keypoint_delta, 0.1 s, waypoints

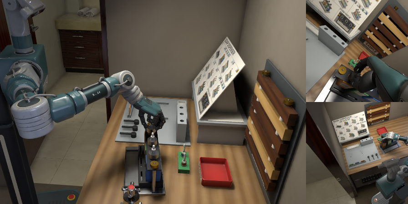R 4 593 909, 0 100 1, 100 0 2, 26, tips 18 30 124, 24 71 125, 6 72 125, -10 42 56, -22 41 52. Base. Camera 750, 1 47 88, 100 -2 0

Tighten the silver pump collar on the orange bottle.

R501502498517500512481500484t499505499i500496500m501497499r500500500l501499501 B500500500
